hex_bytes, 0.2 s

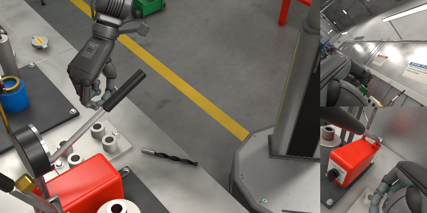R -147 697 733, 11 99 -10, -65 0 -76, 0, tips 21 48 128, 23 63 130, 8 52 84, -12 48 75, -25 47 67. L 841 661 476, -66 -3 -75, -68 43 59, 114, tips 18 13 147, 25 -124 148, 5 -124 149, -15 -125 145, -33 -123 122. Camera 855, -1 69 72, 100 1 0

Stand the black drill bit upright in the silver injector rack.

8897AC84F8128037AEFF77FF78D80B7EE8818108007FE81F8007FF81B80B7F681C800800800800800800000800800800800800800800800800800800800800800800
